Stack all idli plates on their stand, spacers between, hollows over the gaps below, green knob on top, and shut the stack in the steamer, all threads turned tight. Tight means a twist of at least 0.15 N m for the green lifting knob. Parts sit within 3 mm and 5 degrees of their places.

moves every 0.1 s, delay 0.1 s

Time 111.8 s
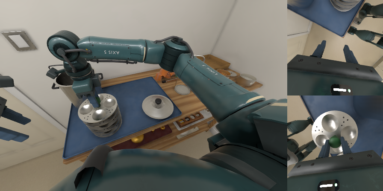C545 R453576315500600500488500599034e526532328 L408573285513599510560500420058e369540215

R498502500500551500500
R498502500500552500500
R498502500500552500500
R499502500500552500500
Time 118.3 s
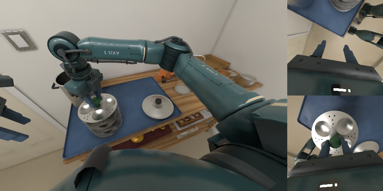C545 R452577315500600499546501589034e526532328 L408573285513599510560500420058e369540215

R499500500501552500500
R499500500501551500500
R499500500501552500500
R499500500501552500500
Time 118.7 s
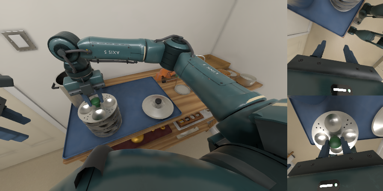C545 R452577314500600499595501530034e526531328 L408573285513599510560500420058e369540215

R499500500501552500500
R499500500500552499500
R499500500500552499500
R500500500500552500500
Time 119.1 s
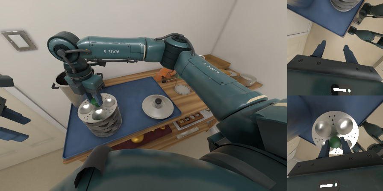C545 R452577315500600500588500453034e526530328 L408573285513599510560500420058e369540215

R500500500500548500500
R500500500500529499500
R500500500500510500500
R500500500500502500500
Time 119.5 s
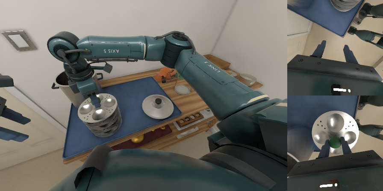C545 R452577315500600500559500419034e527529328 L408573285513599510560500420058e370540215

hold
R500500500500496499511
R500500500500478499500
R500500500500459500500
